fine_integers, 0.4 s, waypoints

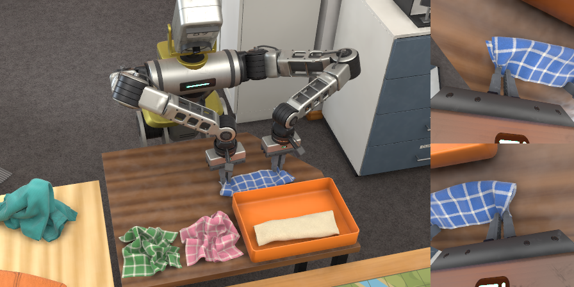R 375 19 815, 0 4 -100, 6 -100 -4, 7. L 366 190 815, 0 -3 -100, 6 -100 3, 8. Base. Camera 1632 -407 2164, -71 22 -67, 28 96 2
37522,1872,81485,-31024,-888,34,732,36606,19043,81465,31075,958,-27,792,0,0,0

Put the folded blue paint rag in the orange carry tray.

37566,1967,82417,-31019,-1025,43,785,36695,18952,82393,31047,951,-99,464,-6,0,0
